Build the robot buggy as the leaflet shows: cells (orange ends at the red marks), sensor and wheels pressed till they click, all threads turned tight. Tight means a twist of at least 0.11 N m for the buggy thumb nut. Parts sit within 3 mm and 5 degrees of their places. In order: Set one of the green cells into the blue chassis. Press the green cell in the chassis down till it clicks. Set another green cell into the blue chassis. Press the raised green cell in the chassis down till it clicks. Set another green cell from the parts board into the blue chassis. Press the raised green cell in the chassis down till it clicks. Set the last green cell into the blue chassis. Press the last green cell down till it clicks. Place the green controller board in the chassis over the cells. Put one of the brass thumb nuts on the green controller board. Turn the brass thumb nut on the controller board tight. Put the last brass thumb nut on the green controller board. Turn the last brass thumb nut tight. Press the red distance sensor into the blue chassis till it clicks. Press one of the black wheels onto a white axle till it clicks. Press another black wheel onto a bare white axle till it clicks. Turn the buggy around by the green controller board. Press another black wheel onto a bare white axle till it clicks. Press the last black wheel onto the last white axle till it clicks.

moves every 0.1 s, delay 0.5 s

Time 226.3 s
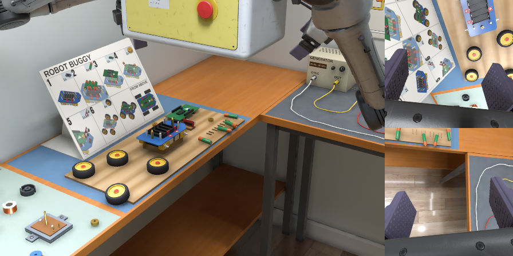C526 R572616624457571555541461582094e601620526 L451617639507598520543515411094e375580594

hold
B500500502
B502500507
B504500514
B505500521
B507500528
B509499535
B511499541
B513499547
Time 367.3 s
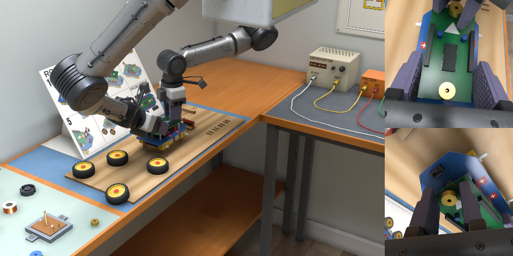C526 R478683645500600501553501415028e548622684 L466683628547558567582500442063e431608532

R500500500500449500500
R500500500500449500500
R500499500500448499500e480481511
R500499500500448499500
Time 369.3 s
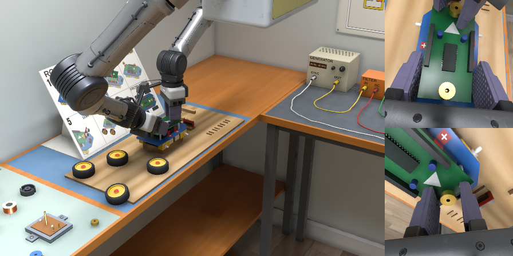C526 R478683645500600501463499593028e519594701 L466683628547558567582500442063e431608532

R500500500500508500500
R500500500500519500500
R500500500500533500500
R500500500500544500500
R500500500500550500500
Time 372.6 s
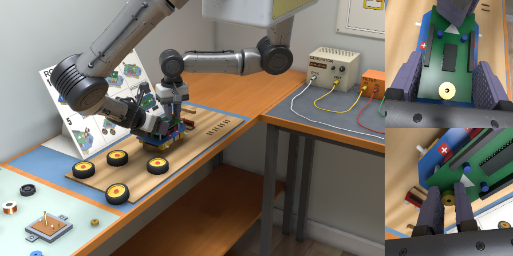C526 R478683645500600501405500468016e559635655 L466683628547558567582500443063e431608532

hold
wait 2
R500500500
hold
R500500500500492500500
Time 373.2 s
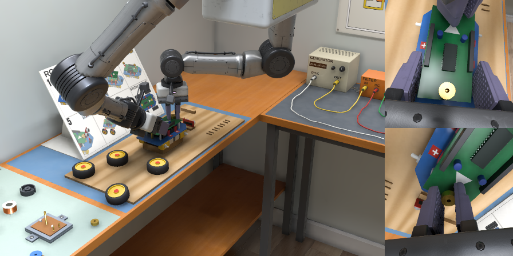C526 R478683645500600501401500484016e560635651 L466683628547557567582500443063e431608532

R500500499500481500500e498497517
R500500500500467500500
R500500500500456500500
R500500500500450500500
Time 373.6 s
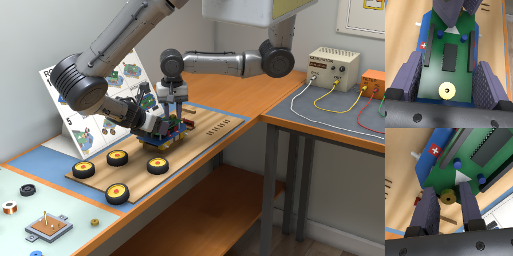C526 R478683645500600501401500483027e560635651 L466683628547558567582500442063e431608532

R500500500500448500500
R500500500500448499500
R500500500500449499500
R500500500499449500500
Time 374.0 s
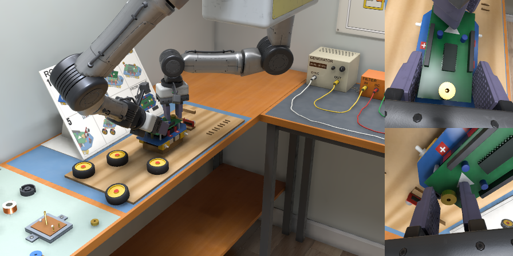C526 R478683645500600501409500458027e559634658 L466683628547558567582500442063e430608532

R500500500499449500500e486484528
R500500500500449500500
R500500500500449500500
R501500500500449499500
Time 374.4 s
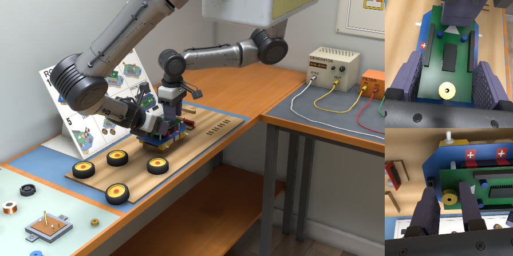C526 R478683645500600501462501407027e555630671 L466683628547558567582500442063e430608532

R500500500500448499500
R499500500500448500500
R500500500500449500500
R500499500500449500500
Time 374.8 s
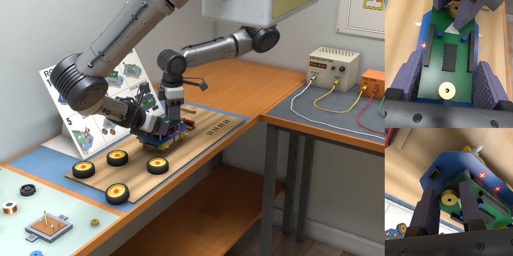C526 R478683645499600501536501407027e550623682 L466683628547558567582500442063e431608532

R500499500500448500500
R500500500500448500500
R500500500500449500500
R500500500500449499500
